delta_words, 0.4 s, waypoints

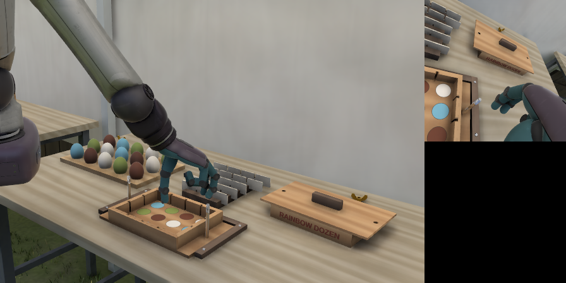R -43 378 853, 0 100 0, 91 0 41, 76, tips 15 1 124, 24 90 125, 6 94 125, -10 40 66, -21 39 59. Base. Camera 515, 1 29 96, 100 -3 0

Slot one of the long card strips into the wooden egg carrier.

R right 43 down 21 away 116 ccw 9 close 36t500519500i500480500m501480500r500500500l500500500 B499500500
